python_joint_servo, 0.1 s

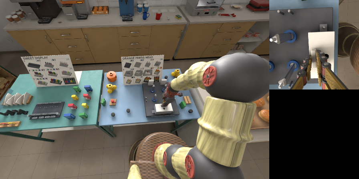R joints 5 -3 42 114 1 26 -103, 423 -32 128, 1 0 -100, -99 -13 -1, 11. Torso joints 256. Base. Camera 45 196 933, 53 3 -84, 6 -100 0
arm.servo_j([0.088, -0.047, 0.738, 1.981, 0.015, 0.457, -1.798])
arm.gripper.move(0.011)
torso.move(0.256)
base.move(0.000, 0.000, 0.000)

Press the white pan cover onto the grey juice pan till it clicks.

arm.servo_j([0.087, -0.046, 0.738, 1.981, 0.012, 0.458, -1.795])
arm.gripper.move(0.026)
